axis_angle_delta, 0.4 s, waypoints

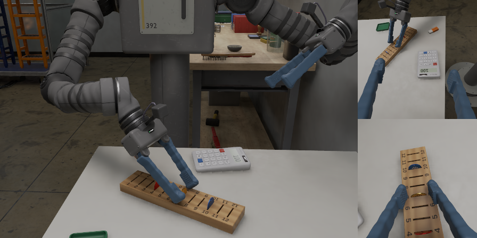R 613 73 44, 33 62 -71, 88 -48 0, 42. L 419 301 229, 22 -75 -63, -96 -4 -29, 124. Camera 1187 92 445, -92 -5 -39, -5 100 0

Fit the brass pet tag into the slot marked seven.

right position: -1.8 -1.9 6.1
